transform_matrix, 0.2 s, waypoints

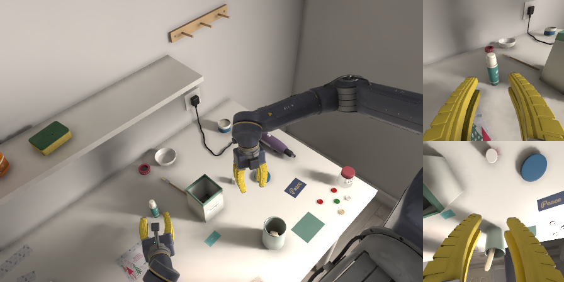R 511 21 124, -19 7 -98, -35 -94 0, 47. L 648 334 50, 88 -38 -29, -40 -92 0, 56. Camera 30 485 1068, 57 -38 -73, -61 -79 -6
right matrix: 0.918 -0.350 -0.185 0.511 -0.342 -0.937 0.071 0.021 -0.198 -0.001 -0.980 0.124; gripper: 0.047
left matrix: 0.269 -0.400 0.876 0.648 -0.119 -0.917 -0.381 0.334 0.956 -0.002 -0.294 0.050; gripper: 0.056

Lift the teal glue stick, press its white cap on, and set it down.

right matrix: 0.969 -0.220 -0.112 0.555 -0.217 -0.975 0.035 0.013 -0.117 -0.009 -0.993 0.101; gripper: 0.046
left matrix: 0.268 -0.400 0.876 0.648 -0.119 -0.916 -0.382 0.334 0.956 -0.002 -0.294 0.050; gripper: 0.055
